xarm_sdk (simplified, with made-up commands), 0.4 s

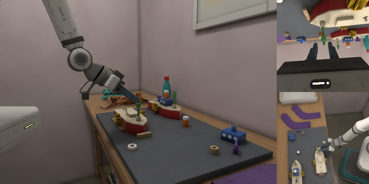R 530 189 159, 70 36 -62, -46 89 0, 30. Camera 612 -436 290, -10 98 -17, 100 9 -2
arm.set_servo_cartesian([530.4, 189.3, 159.1, 179.8, 51.8, -153.1])
arm.set_gripper_position(234)

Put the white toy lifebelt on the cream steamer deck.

arm.set_servo_cartesian([514.0, 118.1, 132.0, 180.4, 49.5, -160.7])
arm.set_gripper_position(342)
